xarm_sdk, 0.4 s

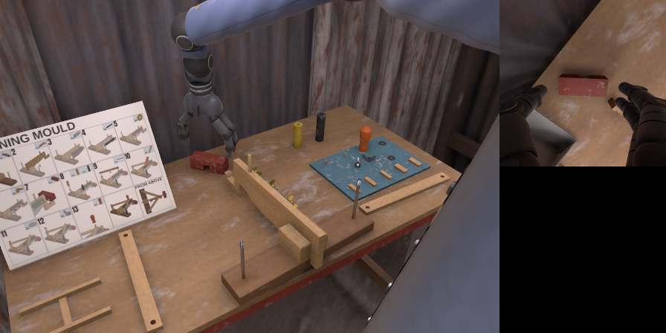R 1004 -243 908, 2 -3 -100, -83 -56 0, 126, tips 0 -75 176, 15 73 178, -15 73 179. Base. Camera 58 247 1593, 67 -45 -59, -58 -82 -3
arm.set_servo_cartesian([1004.5, -243.1, 907.9, -179.8, -2.0, -55.9])
arm.set_gripper_position(703)
arm.move_thumb(0.0, -75.1, 176.4)
arm.move_index(15.2, 73.5, 177.8)
arm.move_middle(-15.2, 73.0, 178.5)
base.move(0.0, 0.0, 0.0)

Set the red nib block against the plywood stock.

arm.set_servo_cartesian([1003.2, -242.3, 901.4, -179.9, -2.4, -54.7])
arm.move_thumb(0.0, -75.3, 176.3)
arm.move_index(15.2, 73.8, 177.8)
arm.move_middle(-15.2, 73.4, 178.5)
